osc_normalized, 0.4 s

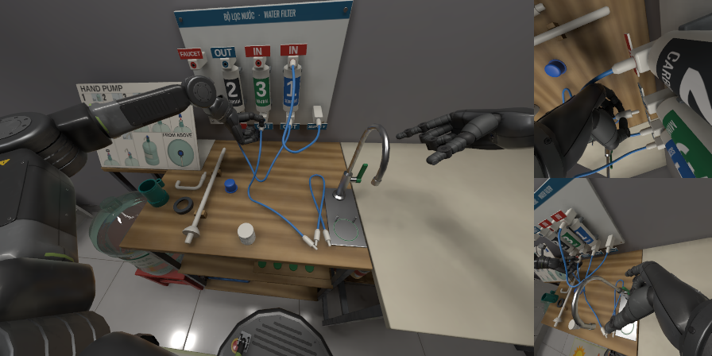R 525 -157 245, -28 81 -52, 95 15 -28, 72, tips 15 -12 123, 15 106 124, 6 44 74, -10 40 66, -21 39 60. L 643 202 153, 52 -81 -26, 10 -25 96, 2, tips 16 -34 106, 18 -57 109, 7 -45 62, -10 -44 55, -22 -42 51. Base. Head 18 39. Camera 175 26 482, 61 24 -75, 30 -95 -6

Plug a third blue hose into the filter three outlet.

[0.000, 0.000, 0.000, 0.000, 0.000, 0.000, -0.49, 0.000, 0.000, 0.000, 0.000, 0.000, 0.000, 0.000, 0.000, 0.000, 0.000, 0.000, 0.000, 0.000, 0.000, 0.000, 0.000, 0.000, 0.000, 0.000, 0.000, 0.000, 1.00, 0.000, 0.000, 0.000, 0.000, 0.000, 0.000, 0.000, 0.000, 0.000, 0.000, 0.000, 0.000, 0.000, 0.000, 0.000, 0.000, 0.000, 0.000, 0.000, 0.000]
